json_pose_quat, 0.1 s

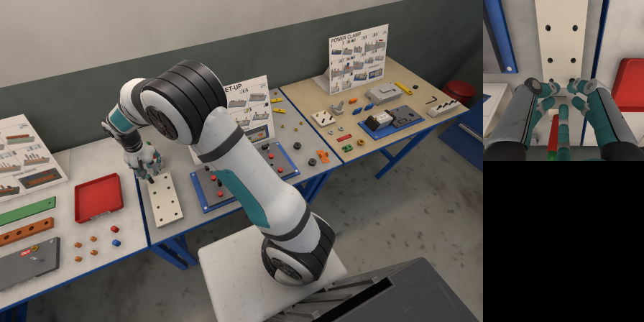R 553 310 121, 0 -1 -100, 80 60 -1, 30, tips 0 -23 147, 22 -7 147, 13 19 147, -13 19 146, -22 -7 147. Base. Head -23 55. Camera 8 160 825, 52 -23 -82, -40 -92 0
{"arm": {"position": [0.553, 0.310, 0.121], "rotation": [0.000, -0.446, -0.895, 0.004], "gripper": 0.030, "thumb": [0.000, -0.023, 0.147], "index": [0.022, -0.007, 0.147], "middle": [0.013, 0.019, 0.147], "ring": [-0.013, 0.019, 0.146], "little": [-0.022, -0.007, 0.147]}, "base": [0.000, 0.000, 0.000], "head": [-0.409, 0.968]}

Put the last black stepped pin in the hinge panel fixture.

{"arm": {"position": [0.565, 0.333, 0.113], "rotation": [0.000, -0.446, -0.895, 0.000], "index": [0.023, -0.008, 0.147], "little": [-0.023, -0.008, 0.147]}, "base": [0.000, 0.000, 0.001]}
